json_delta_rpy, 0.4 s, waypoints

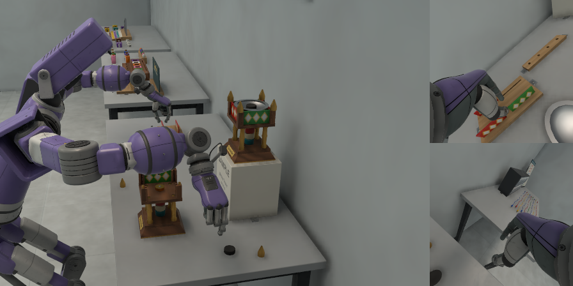R 537 -527 171, 1 1 -100, 19 -98 -1, 24, tips 15 20 125, 15 74 125, 6 43 74, -10 40 66. L 534 452 101, 1 0 -100, -98 18 -1, 7, tips 15 -31 124, 16 -62 125, 6 -44 74, -10 -40 66. Base. Camera 278 -1486 833, 23 89 -40, 97 -24 2

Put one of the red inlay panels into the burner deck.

{"right": {"position": {"x": 0.1, "y": 0.0, "z": -0.1}, "grip": 0.26, "thumb": {"thumb_x": 0.2, "thumb_y": 0.1, "thumb_z": 0.0}, "index": {"index_x": -0.2, "index_y": 0.2, "index_z": 0.0}, "middle": {"middle_x": 0.0, "middle_y": 0.0, "middle_z": 0.1}, "ring": {"ring_x": 0.0, "ring_y": 0.0, "ring_z": 0.1}}, "left": {"position": {"x": 12.7, "y": 81.4, "z": -23.2}, "rotation": {"roll": 0.0, "pitch": 0.4, "yaw": 9.8}, "thumb": {"thumb_x": 0.0, "thumb_y": 0.2, "thumb_z": 0.0}, "index": {"index_x": -0.1, "index_y": 0.2, "index_z": -0.1}, "middle": {"middle_x": 0.0, "middle_y": -0.4, "middle_z": -0.4}, "ring": {"ring_x": 0.0, "ring_y": 0.0, "ring_z": -0.8}}, "base": {"forward": -0.2, "left": -0.2, "turn_left": 0.0}}
